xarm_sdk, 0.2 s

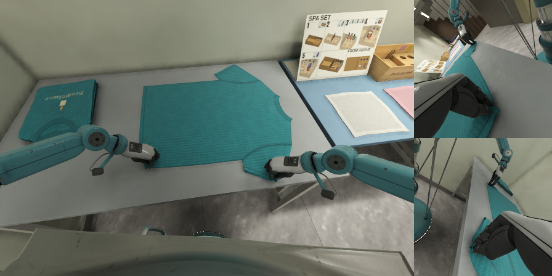R 368 -221 21, 5 2 -100, 30 95 3, 0, tips 14 35 125, 22 48 125, 4 49 125. L 395 237 20, 10 3 -99, -19 98 1, 0, tips 12 -38 125, 22 -51 126, 4 -53 127. Base. Head 3 56. Camera 120 4 612, 56 3 -83, 5 -100 0
right.set_servo_cartesian([368.1, -221.5, 20.7, 178.1, 2.5, 162.7])
right.set_gripper_position(0)
right.move_thumb(13.9, 35.2, 124.8)
right.move_index(21.7, 48.0, 124.9)
right.move_middle(3.7, 49.2, 125.4)
left.set_servo_cartesian([395.3, 236.5, 20.0, 179.3, 6.0, -169.2])
left.set_gripper_position(0)
left.move_thumb(12.2, -38.2, 125.5)
left.move_index(21.7, -50.6, 125.7)
left.move_middle(4.4, -53.1, 126.7)
base.move(0.0, 0.0, 0.0)
head.move(3.1, 56.0)

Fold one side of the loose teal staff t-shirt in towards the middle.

right.set_servo_cartesian([366.4, -221.6, 30.4, 177.9, 2.9, 163.2])
right.move_thumb(19.4, 74.0, 105.8)
right.move_index(17.2, 23.2, 111.3)
right.move_middle(5.3, 36.4, 117.6)
left.set_servo_cartesian([393.0, 236.2, 27.1, 179.4, 6.9, -169.1])
left.move_thumb(19.9, -79.0, 104.6)
left.move_index(18.3, -26.9, 113.1)
left.move_middle(4.9, -38.5, 118.3)
head.move(3.3, 56.0)
